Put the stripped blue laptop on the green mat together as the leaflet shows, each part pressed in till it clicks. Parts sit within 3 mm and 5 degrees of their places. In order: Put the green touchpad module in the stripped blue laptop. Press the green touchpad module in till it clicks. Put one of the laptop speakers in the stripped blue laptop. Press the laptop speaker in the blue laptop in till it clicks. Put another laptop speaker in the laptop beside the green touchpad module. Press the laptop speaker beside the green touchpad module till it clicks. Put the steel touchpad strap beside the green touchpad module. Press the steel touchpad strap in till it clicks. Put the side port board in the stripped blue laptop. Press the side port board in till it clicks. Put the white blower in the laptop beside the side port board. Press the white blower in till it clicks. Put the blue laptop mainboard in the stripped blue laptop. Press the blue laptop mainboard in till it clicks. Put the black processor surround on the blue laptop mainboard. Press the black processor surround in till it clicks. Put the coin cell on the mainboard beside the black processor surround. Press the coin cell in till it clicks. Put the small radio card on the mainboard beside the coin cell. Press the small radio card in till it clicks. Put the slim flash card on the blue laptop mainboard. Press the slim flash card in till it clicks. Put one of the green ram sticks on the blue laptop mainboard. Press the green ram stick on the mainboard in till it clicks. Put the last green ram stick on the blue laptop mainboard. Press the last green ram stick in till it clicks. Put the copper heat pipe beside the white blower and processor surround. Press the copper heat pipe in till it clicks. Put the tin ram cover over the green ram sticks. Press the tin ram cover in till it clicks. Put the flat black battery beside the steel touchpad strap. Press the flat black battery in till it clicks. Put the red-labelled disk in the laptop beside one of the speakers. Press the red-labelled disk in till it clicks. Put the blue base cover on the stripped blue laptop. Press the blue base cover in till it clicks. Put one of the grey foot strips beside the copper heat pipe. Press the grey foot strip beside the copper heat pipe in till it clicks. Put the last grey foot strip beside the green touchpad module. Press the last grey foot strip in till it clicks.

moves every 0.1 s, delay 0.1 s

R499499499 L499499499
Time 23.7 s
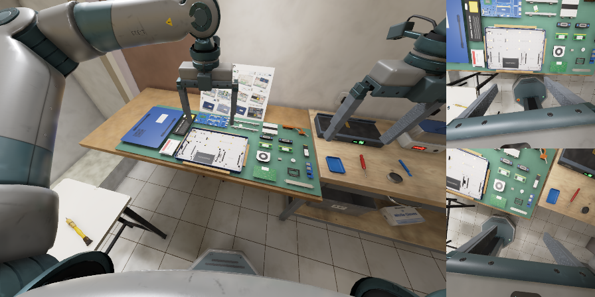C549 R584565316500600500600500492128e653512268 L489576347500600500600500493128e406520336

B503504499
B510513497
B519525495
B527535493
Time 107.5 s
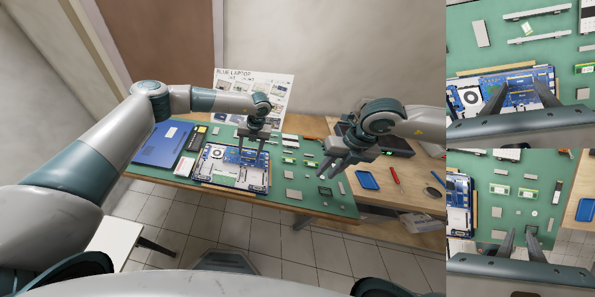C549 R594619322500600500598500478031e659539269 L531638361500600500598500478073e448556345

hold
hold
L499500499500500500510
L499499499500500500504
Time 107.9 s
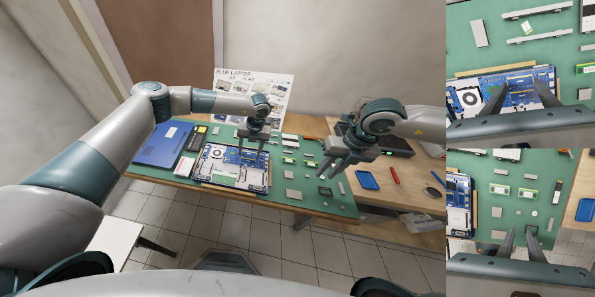C549 R593619322500600500598500478031e659539269 L531638361500600500597500478078e448557345

hold
hold
hold
L499494499
L499490499
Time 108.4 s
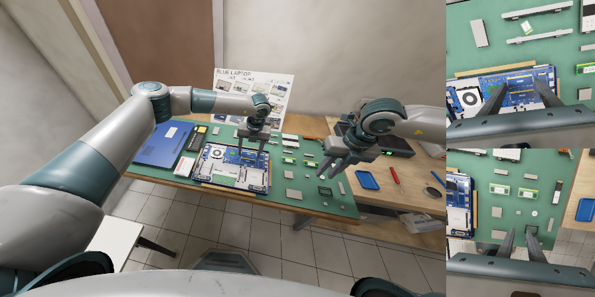C549 R594619322500600500598500478031e659539269 L531638361500600500597500478077e448557345

L499490499
L498494498500500499460
L497497496500500499460
L496499494500500500460
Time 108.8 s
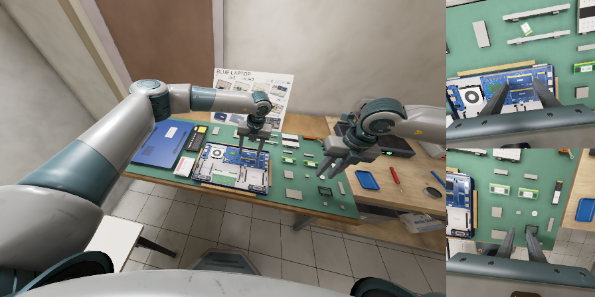C549 R593619322500600500598500478031e659539269 L530636361500600500597500478039e447555345

L495499493500500500474
L495499493
L495499493
L496500493
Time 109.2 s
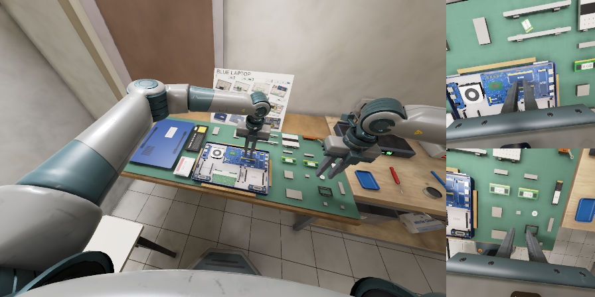C549 R593619322500600500598500478031e659539269 L529636359500600500597500478013e446555345

L497504495
L498510496
L499515498
L499518499
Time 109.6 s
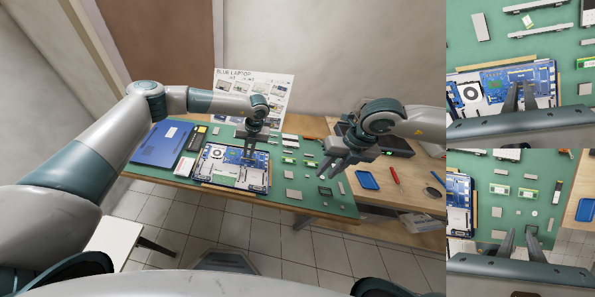C549 R594619322500600500598500478031e659539269 L529639358500600500597500478013e445557345

L499518499
L499521499
L499522499
hold
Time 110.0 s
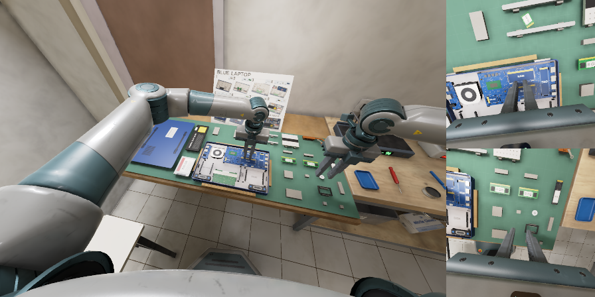C549 R594619322500600500598500478031e659539270 L529640359500600500597500478013e446558347

hold
hold
hold
R504506498500500500507 L499509499500498500500
R509514495500500500516 L498497499500496500500e500493501
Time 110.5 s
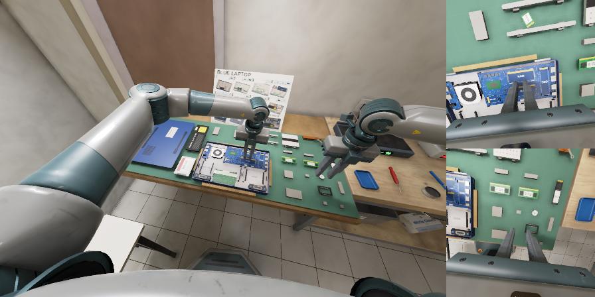C549 R594620323500600500598500478036e659540270 L529640359500600500597500478013e447558347

R515523491 L495480500500491500500e493485501
R517526489500499500508 L490463501500485500500e487476502
R517525487e507510482 L474452502500480499500
R515523487500500500509 L458456503500477499500
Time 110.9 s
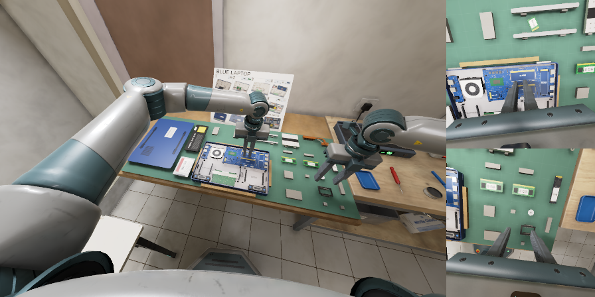C549 R599627318500600500598500479055e661543263 L526631358500600500600500491013e442551345

R513519490 L443468506500476500500
R510517492 L435482508500475500511
L432491509500475500500
R503506497 L431494509500475500510
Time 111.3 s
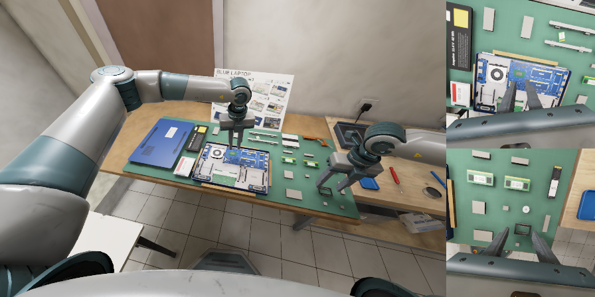C549 R603634316500600500598500478064e662545260 L510624361500600500599500515024e429547345

L431495509499475500500
R500500498 L430496508499475500509
L430496509499476501500
L430496509500476501510
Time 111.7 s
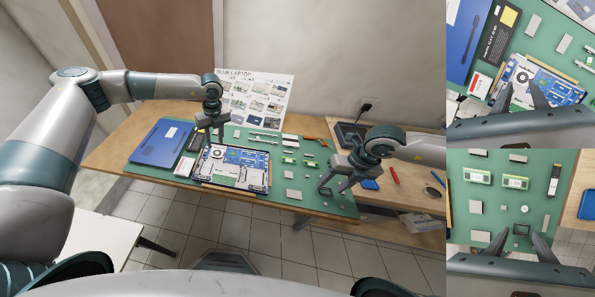C549 R604635316500600500598500478064e663546258 L488622364501600500591499542043e408546341

L430496509500476501500
L430497509500475500509
L430497509500475500500e451499473
L430497508500475500510e453497471
